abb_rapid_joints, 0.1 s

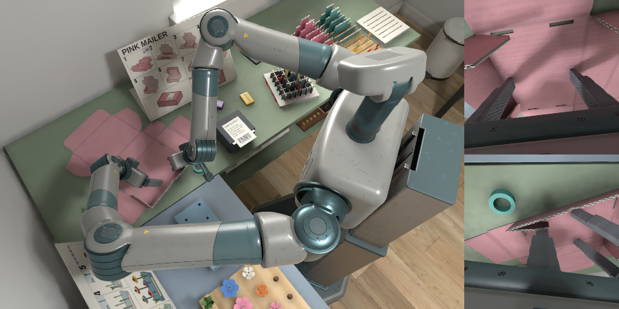R joints 101 -4 -123 110 -117 73 -20, 546 68 61, 48 -8 -87, 54 81 22, 0. L joints 93 33 -122 86 -58 46 -66, 638 139 19, -7 -43 -90, 99 -17 0, 108. Torso joints 684. Base. Camera 162 520 1185, 17 -44 -88, -91 -41 3
T_ROB_R: MoveAbsJ [100.9,-4.4,-122.7,110.3,-116.6,73.0,-20.3], vmax, fine, tool0;
T_ROB_R: g_MoveTo 0.0;
T_ROB_L: MoveAbsJ [93.0,33.4,-122.3,86.2,-57.9,45.5,-65.8], vmax, fine, tool0;
T_ROB_L: g_MoveTo 108.2;
Set_torso [683.9];
Set_base [0.0,0.0,0.0];

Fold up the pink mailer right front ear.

T_ROB_R: MoveAbsJ [105.0,4.3,-120.7,110.8,-106.5,65.5,-40.4], vmax, fine, tool0;
T_ROB_L: MoveAbsJ [92.2,32.9,-122.6,85.6,-58.3,45.0,-65.9], vmax, fine, tool0;
T_ROB_L: g_MoveTo 108.4;
Set_base [0.2,0.2,0.0];
